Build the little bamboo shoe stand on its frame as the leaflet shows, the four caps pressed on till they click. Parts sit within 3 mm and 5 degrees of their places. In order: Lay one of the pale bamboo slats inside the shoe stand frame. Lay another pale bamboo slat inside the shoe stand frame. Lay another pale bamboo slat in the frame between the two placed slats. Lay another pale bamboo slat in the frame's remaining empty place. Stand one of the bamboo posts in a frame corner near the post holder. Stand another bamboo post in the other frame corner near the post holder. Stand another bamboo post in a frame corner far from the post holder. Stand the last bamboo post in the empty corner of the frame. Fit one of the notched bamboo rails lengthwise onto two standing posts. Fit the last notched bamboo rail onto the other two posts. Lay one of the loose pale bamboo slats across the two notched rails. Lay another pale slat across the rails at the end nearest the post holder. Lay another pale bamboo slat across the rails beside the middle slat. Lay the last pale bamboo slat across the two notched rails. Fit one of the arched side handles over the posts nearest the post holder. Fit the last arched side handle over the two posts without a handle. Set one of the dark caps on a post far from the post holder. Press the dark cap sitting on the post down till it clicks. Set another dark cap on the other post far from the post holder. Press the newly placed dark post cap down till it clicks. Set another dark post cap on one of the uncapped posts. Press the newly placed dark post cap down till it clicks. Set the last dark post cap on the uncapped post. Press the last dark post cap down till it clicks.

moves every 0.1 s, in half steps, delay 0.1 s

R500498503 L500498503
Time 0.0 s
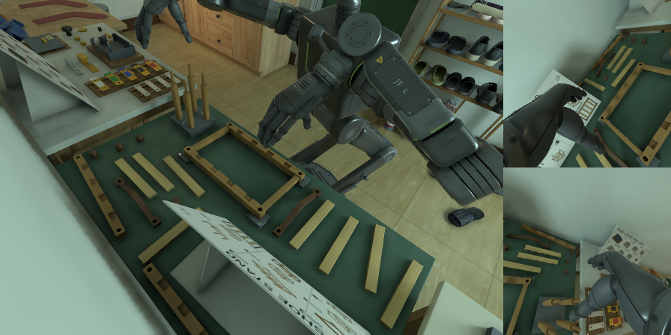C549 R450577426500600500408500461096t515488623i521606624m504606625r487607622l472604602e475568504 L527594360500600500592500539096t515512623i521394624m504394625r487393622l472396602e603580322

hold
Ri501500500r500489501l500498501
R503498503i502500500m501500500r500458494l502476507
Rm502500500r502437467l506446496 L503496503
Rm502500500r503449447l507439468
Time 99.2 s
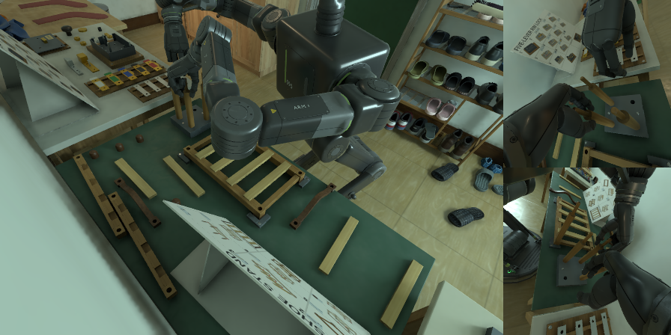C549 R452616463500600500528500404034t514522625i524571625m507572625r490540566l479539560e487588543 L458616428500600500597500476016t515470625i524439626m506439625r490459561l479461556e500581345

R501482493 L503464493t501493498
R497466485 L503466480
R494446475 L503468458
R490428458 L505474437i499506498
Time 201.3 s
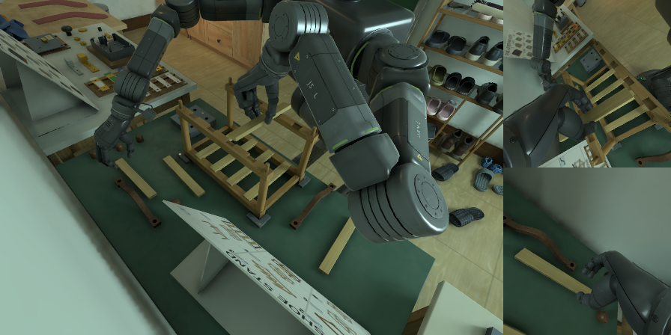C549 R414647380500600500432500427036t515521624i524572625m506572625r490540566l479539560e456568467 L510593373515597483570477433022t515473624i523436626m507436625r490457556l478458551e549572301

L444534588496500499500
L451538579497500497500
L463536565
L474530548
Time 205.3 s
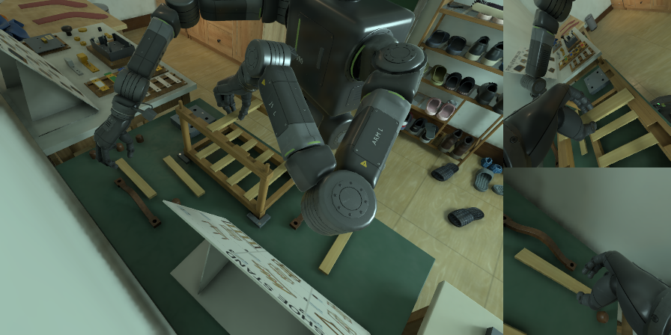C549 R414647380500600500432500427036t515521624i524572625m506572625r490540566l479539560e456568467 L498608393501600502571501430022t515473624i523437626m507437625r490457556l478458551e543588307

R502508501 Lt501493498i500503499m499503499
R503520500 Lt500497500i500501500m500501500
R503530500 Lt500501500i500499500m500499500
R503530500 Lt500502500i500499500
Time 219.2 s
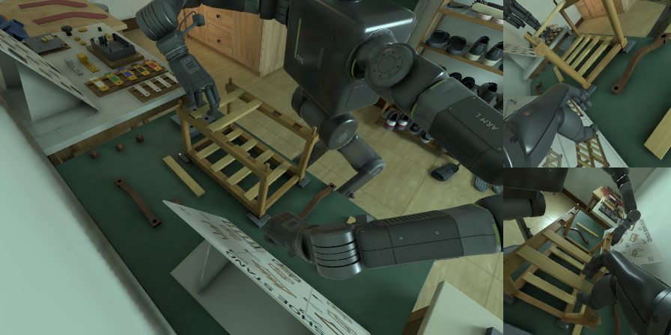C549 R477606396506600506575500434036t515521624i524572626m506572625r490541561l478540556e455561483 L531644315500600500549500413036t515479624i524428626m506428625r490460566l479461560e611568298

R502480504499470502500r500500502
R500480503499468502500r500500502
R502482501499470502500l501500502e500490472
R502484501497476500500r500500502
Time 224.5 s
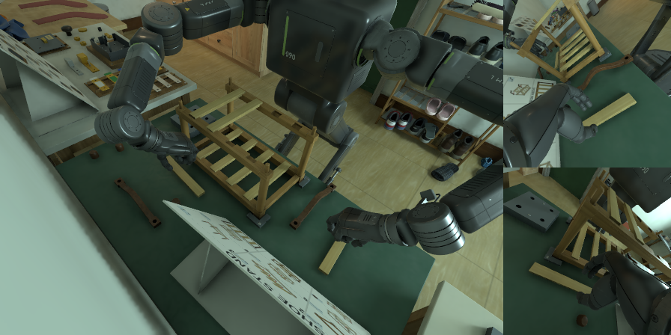C549 R459641372500600501577500563036t515521624i524572626m506572625r490541566l478539559e449572425 L571647322500600500578500437036t515479624i524428626m506428625r490460566l479461560e649566338

R495538528498486501500
R498522517
R499508510500498500500
hold
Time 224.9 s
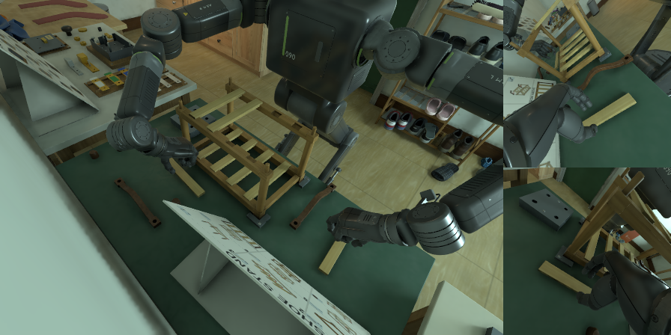C549 R458647376500600500573500568036t515521624i524572626m506572625r490541566l478539559e448574427 L571647322500600500578500437036t515479624i524428626m506428625r490460566l479461560e649566338

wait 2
R501508502
R502520503499498498500
R502530503
R499530503
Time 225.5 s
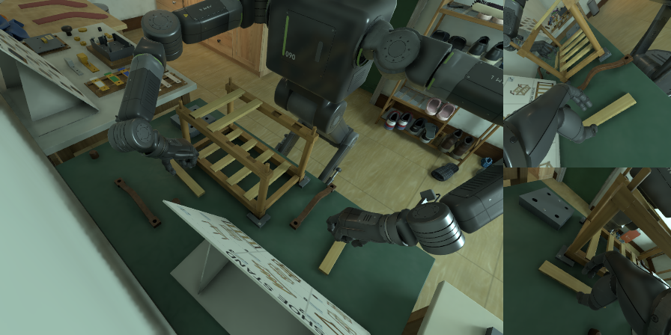C549 R459650376500600500573500569036t515521624i524572626m506572625r490541566l478539559e449577427 L571647322500600500578500437036t515479624i524428626m506428625r490460566l479461560e649566338

R501526502e508510491
R501520502t500503500i500496500m501497500
R499510503t500505500i500494500m501495500
R499506503t500505500i500494500m500495500
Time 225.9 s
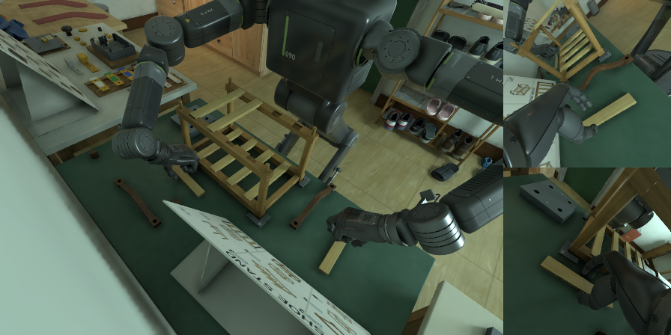C549 R459655376501600500573500569033t515522624i524570626m506571626r490541566l478539559e450579426 L571647322500600500578500437036t515479624i524428626m506428625r490460566l479461560e649566338

Rt500505500i500494500m500494500
Rt500504500i500494500m500494500
Rt500504500i500496500m500494500
Rt500502499m500499499
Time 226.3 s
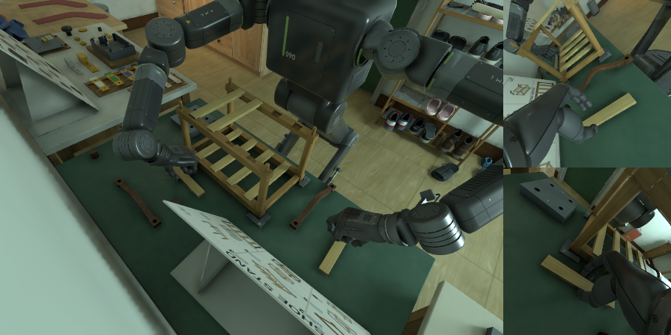C549 R459656376500600500573500569023t515526625i524564626m507565626r490541566l478539559e450579426 L571647322500600500578500437036t515479624i524428626m506428625r490460566l479461560e649566338

Rt500507498i499497498m500498498r500500499l501500499
Rt501512497i499495498m500496498r500500497l501500497
hold
Rr500500497l501500497
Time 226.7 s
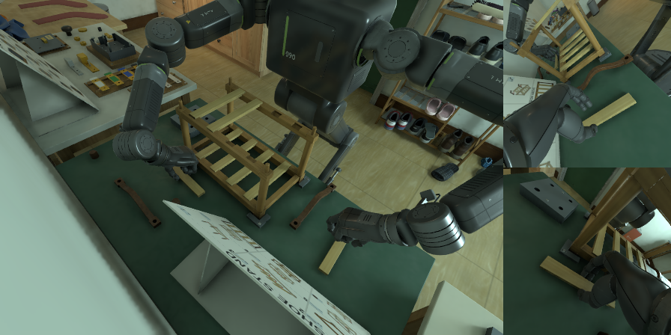C549 R459656376500600500573500569022t515527624i524564625m507564625r490541564l479539558e450579426 L571647322500600500578500437036t515479624i524428626m506428625r490460566l479461560e649566338

Rt501510498i499494499m499495498r500500497l501501497
hold
Rr500500497l500500498
R501492502r500500497l500500498
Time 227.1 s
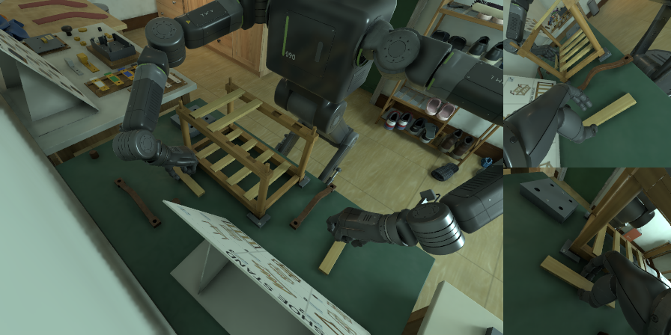C549 R459656376500600500573500569022t515527624i524564626m506564625r490541561l480540554e450579426 L571647322500600500578500437036t515479624i524428626m506428625r490460566l479461560e649566338

R501484502
R500472500500504500500r500501497l500501498
R502460496498510501500
R506444485497518502500
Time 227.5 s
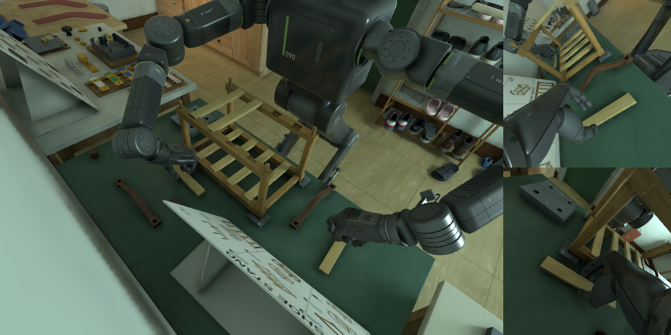C549 R459652376500600500574500568022t515527624i524563626m506564625r491541558l479540552e449576427 L571647322500600500578500437036t515479624i524428626m506428625r490460566l479461560e649566338

R509430472498528504500r499501499l500501499
R513420458496534505500e499456494
R520416450496538505500e504452491
R523414448496540505500r500501499l500501500e507454487
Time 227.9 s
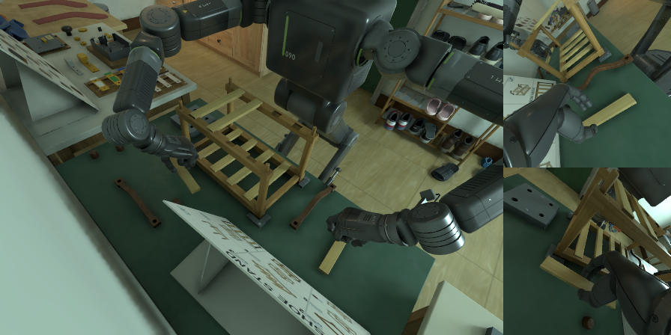C549 R461638369497600498586504552022t515527624i524563626m506564625r490542557l479541551e448568426 L571647322500600500578500437036t515479624i524428626m506428625r490460566l479461560e649566338

R525414447496540505500e510458485
R527414446497540506500e514456485
R531416446497540506500e518454483
R536416450497540506500e518452483
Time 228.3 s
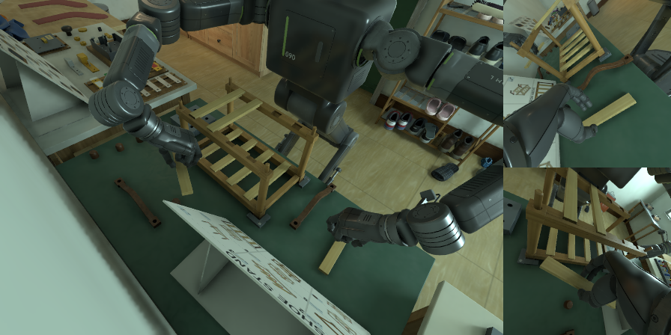C549 R466621357492600497596508526022t515527624i524563626m506564625r490543556l478542551e451559423 L571647322500600500578500437036t515479624i524428626m506428625r490460566l479461560e649566338

R541418454497540506500e518450487
R551418460497540506500
R559424471499540507500
R570434490499538507500
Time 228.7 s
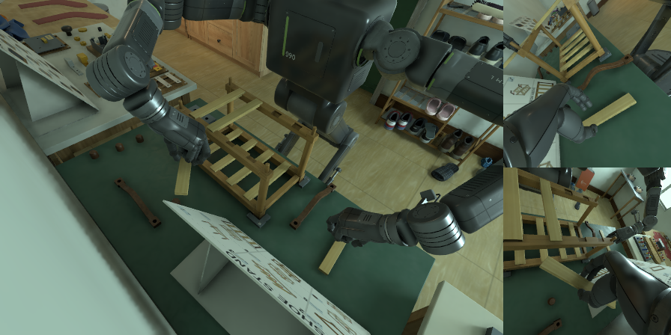C549 R475605348487599499599513498022t515527624i524563626m506564625r490543556l478542551e454549421 L571647322500600500578500437036t515479624i524428626m506428625r490460566l479461560e649566338

R578448511499538507500e499442523
R581466537498538505500e489440538
R581484558500540504500e490438543
R574500571501540506500e492440546
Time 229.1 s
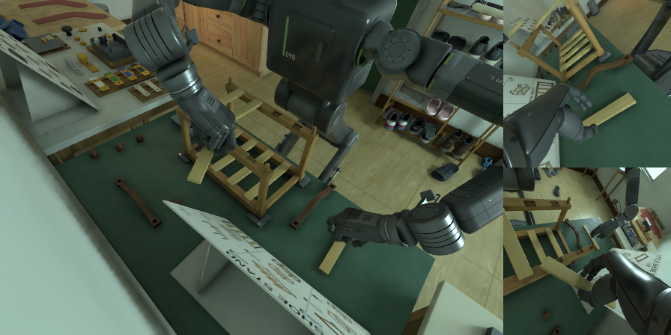C549 R490596351482598503594518472022t515527624i524563626m506564625r490543556l478542551e453537428 L571647322500600500578500437036t515479624i524428626m506428625r490460566l479461560e649566338

R570512580503540505500e500438544
R564518581503540505500e509434541
R558522582503540505500e519430538
R548522576502536503500e527436528
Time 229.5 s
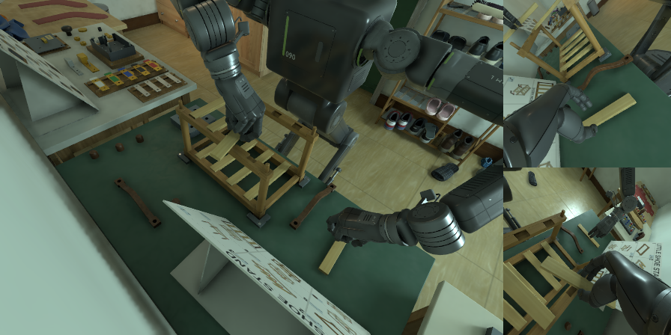C549 R504599366479597510582523447022t515527624i524564626m506564625r490543556l478542551e454524437 L571647322500600500578500437036t515479624i524428626m506428625r490460566l479461560e649566338

R537520566502530503500
R527516551504524502500
R518512536503516501500
R508506518i499494498m500496499
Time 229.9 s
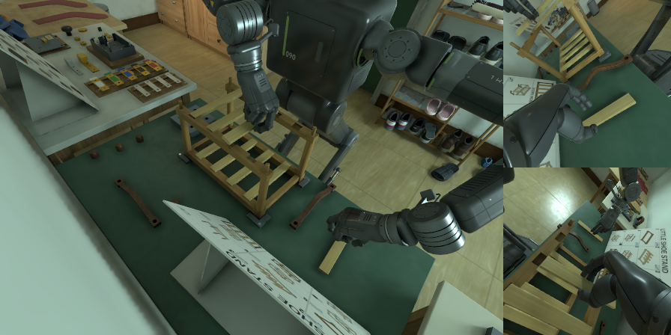C549 R511603378479597515569526433022t515527624i524564626m506564625r490543556l478542551e459514440 L571647323499600500578500437036t515479624i524428626m506428625r490460566l479461560e649566338

R500502509500502500500
hold
hold
hold
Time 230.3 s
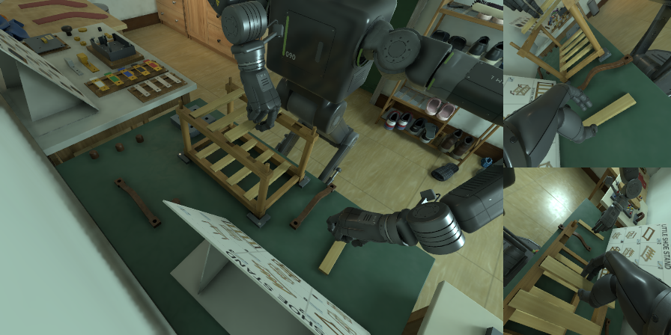C549 R512603380479597516568526431022t515527624i524563626m506564625r490543556l478542551e460514441 L571647322499600500578500437036t515479624i524428626m506428625r490460566l479461560e649566338

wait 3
R501502502
R501506502
R499508503
R498508501e499506494
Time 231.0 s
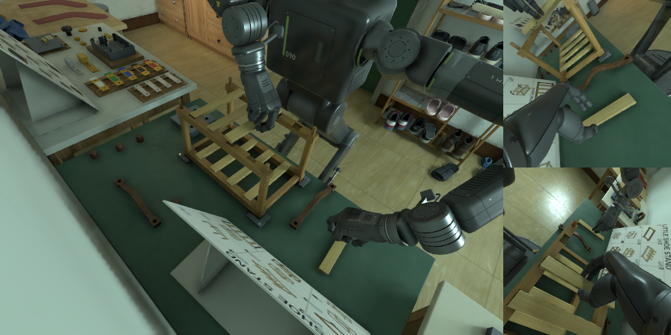C549 R512605380479597516568526432022t515527624i524563626m506564625r490543556l478542551e460514440 L571647322499600500578500437036t515479624i524428626m506428625r490460566l479461560e649566338

R498510501e497512490
R499512503e494516490
R503510505e496510493
R505506509e500504496
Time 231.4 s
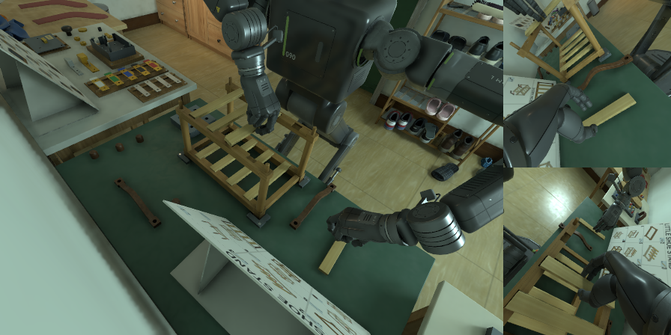C549 R512607380479597516568526432022t515527624i524563626m506564625r490543556l478542551e459516439 L571647322500600500578500437036t515479624i524428626m506428625r490460566l479461560e649566338

R504502507502500499500
R501502502502500496500
R501502497
R502500495497498495500
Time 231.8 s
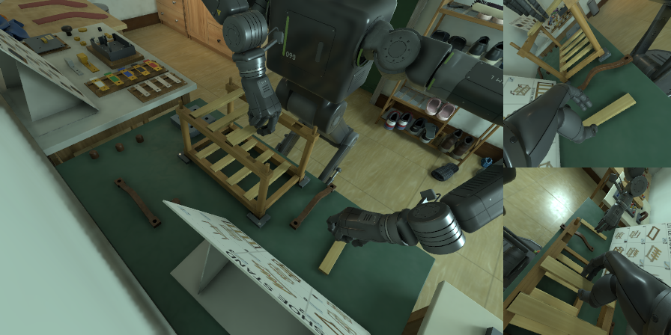C549 R513608380481597517569525432022t515527624i524563625m506564625r490543556l478542551e458518438 L571647322499600500578500437036t515479624i524428626m506428625r490460566l479461560e649566338

R499498498490498490500
R497498502483500482500
R492500507480500477500
R491502508480500477500
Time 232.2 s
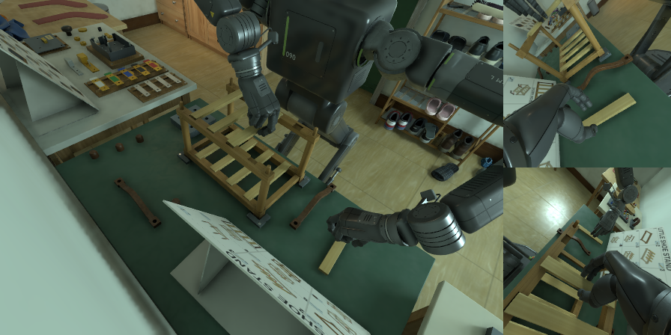C549 R513608380491599507571511431022t515527624i524563625m506564625r490543556l478542551e452522443 L571647322499600500578500437036t515479624i524428626m506428625r490460566l479461560e649566338

R491502508484502484500
R494502506491502492500
R498500504
R498500501499500498500e501498502
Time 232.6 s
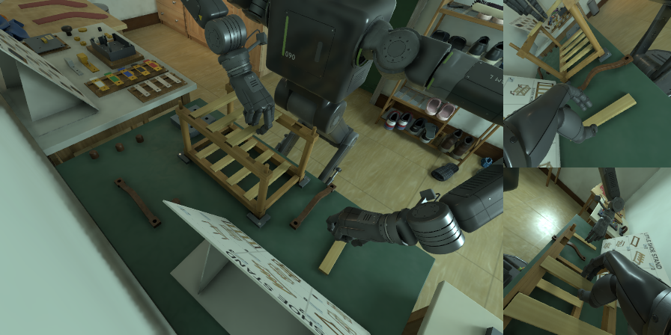C549 R512608380499600500571500429022t515527624i524563625m506564625r490543556l478542551e448525448 L571647323499600500578500437036t515479624i524428626m506428625r490460566l479461560e649566338

hold
hold
hold
Rt501505499i499497499m500498499 L498508501499500498500
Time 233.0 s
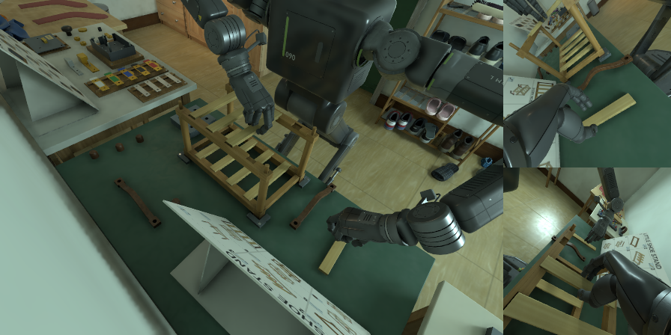C549 R512608380499600499571500429022t515527624i524563625m506564625r490543556l478542551e448524448 L571647323499600500578500437036t515479624i524428626m506428625r490460566l479461560e649566338

R499500503t499500500i500499500m500499500 L498520501
Rt500499500i500501500m500501500 L498530504
Rt500499500i500502500m500502500 L498532504
Rt500498500i500503500m500503500 L498528501
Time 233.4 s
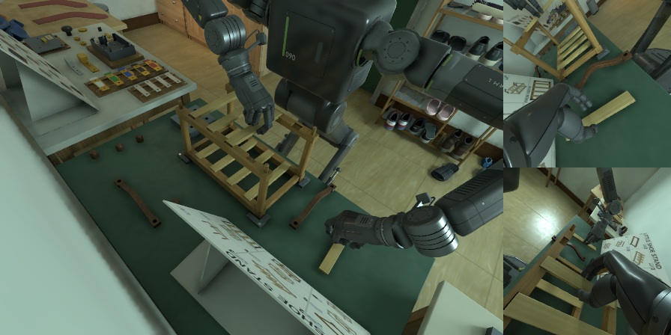C549 R512608380499600500571500429025t515525625i524564626m506565625r490543556l478542551e448524448 L571652323500600500578500437036t515479624i524428626m506428625r490460566l479461560e648569337

Rt500497500i500503500m500503500 L500520500t500497500i500504500m500503500
Rt500495500i500507500m500507500r500500503l500499503 L498512501t500495500i500506500m500505500
Rt500497500r500499504 Li500506500m500505500
Rm500504500r500498507l501498506 L499500503t500496500i500507499m500505500
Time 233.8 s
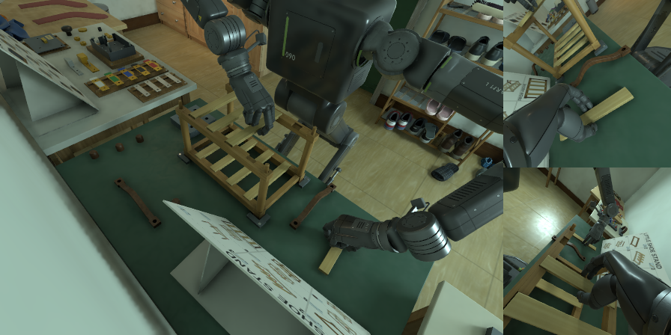C549 R512608380499600500571500429035t514521625i524571626m506571625r490542558l478541553e448524448 L571656323500600500578500437028t515475624i524433626m506432625r490460566l479461560e647571337

Rl500499503 L501498502t500496500i500506499m500505500
Rt501501500r500500503l500500503 Li500504500m500505500
Rr500500502l500500502 Lt500501500i499500500m500505500
Rr500500502 Lt501496499i500502499m500501499
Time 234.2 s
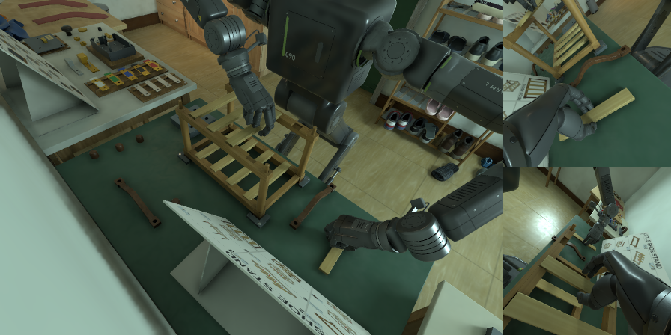C549 R512608380499600500571500429036t515521625i524572626m506572625r490541564l478540557e448524448 L571656323500600500578500437024t514475625i524436626m507436626r490460566l479461560e647571337

Lt501491498i499504498m500502498r500499498l500500498
Rr500500502l500500501 Lt501487497i500505499m500503498r500500497l501500497
Rr500499501 Lt501489498
Lr500500497l501499497
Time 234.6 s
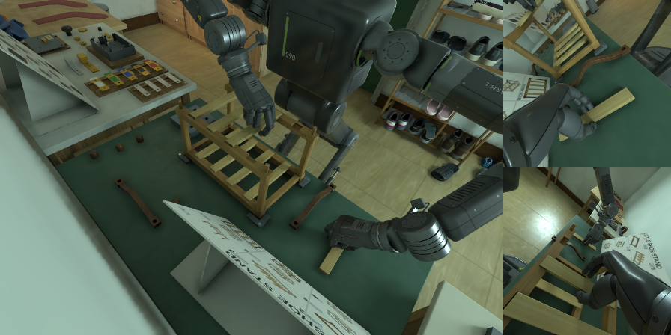C549 R512608380499600500571500429036t515522625i524572626m506572625r490541566l478540559e448524448 L571656323500600500578500437022t515473624i524436626m507436625r490460563l479461557e647571337

Rl501499501 Lr500500497
Lm499505498l500500498
R498494501 L498494501r500500497l500500498
R498484501 L498486501
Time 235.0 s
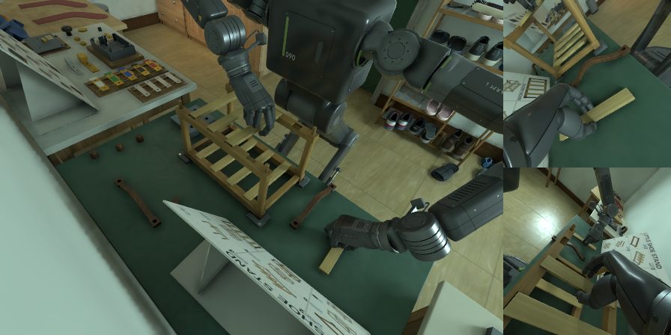C549 R512608380499600500571500430036t515522625i524572626m506572625r490540566l479539560e448524448 L571655323500600500578500437022t515473624i524436626m506436625r491460560l479460554e647571337

R490474499500506500500t500502500i500499500m500499500 L496472505i499506498r500499497l500499498
R475468493500514500500t500507499i499496499m500497499r500501499l500500499 L493460508499500498500
R454468484500524500500t500503500i500497500m500497500r500501500l500500501 L484446516498500497500
R433472476500532500500t500503500i500498500m500498500l501500500e502478529 L471430526495500496500i499505499m500504499r499499499l500499498
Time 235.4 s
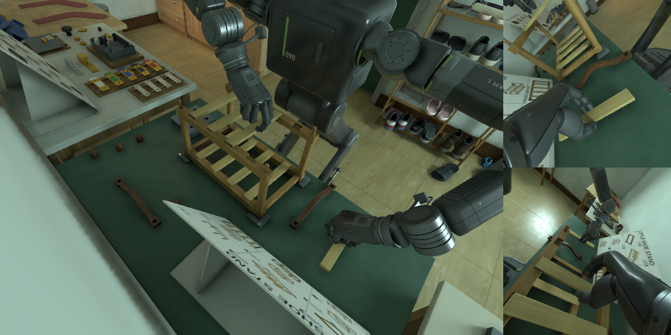C549 R508603379499600500565500424029t515526624i523569625m506570625r490540565l479539559e447522452 L570648324501600499578498437022t515473625i524437625m506436625r491459557l479459553e648568337

R421482471500538500500t500505499i500497500m500497500r500500499l500500499 L460416534494502494500
R419488470500538500500t500499500i500499500m500499500r500499500l500500499 L454410540494502494500
R416496469500540500500l500500501 L451408544494502494500r500499499
R416500469500540500500i500501500r500500501l500500501 L450406546494502494500
